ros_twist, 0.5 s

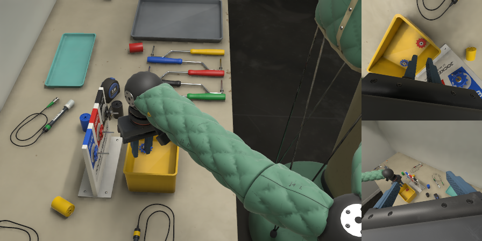R 622 -269 1368, 74 53 -40, 57 -82 -3, 110. L 734 173 937, 9 -6 -99, 97 22 8, 22. Camera 782 883 1762, -15 -69 -71, -98 21 0

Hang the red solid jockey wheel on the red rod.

right_twist: {linear: {x: 0.000, y: 0.000, z: 0.000}, angular: {x: 0.00, y: 0.00, z: 0.00}}
right_gripper: {position: 0.110}
left_twist: {linear: {x: 0.008, y: -0.004, z: -0.014}, angular: {x: 0.05, y: 0.15, z: 0.70}}
left_gripper: {position: 0.022}
